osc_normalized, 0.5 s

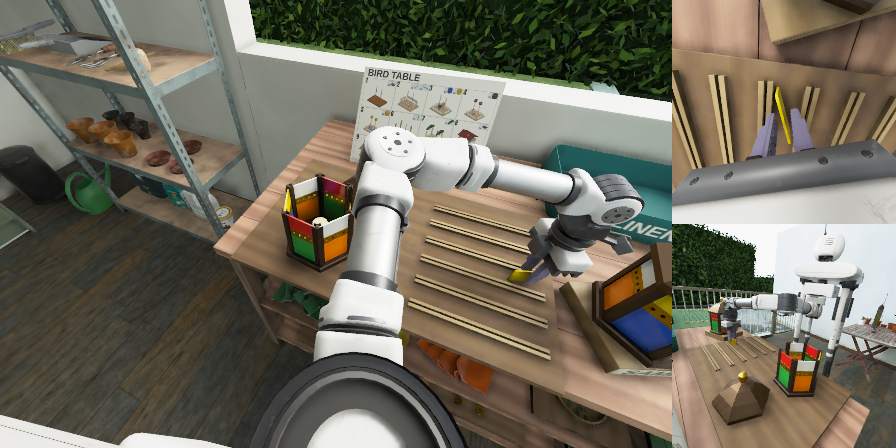R 635 -360 53, 0 0 -100, -99 -12 0, 20. Base. Camera 247 14 576, 65 12 -75, 18 -98 0

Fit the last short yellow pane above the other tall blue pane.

[-0.001, -0.001, -0.002, 0.000, 0.001, 0.014, 1.00, 0.000, 0.000, 0.000]
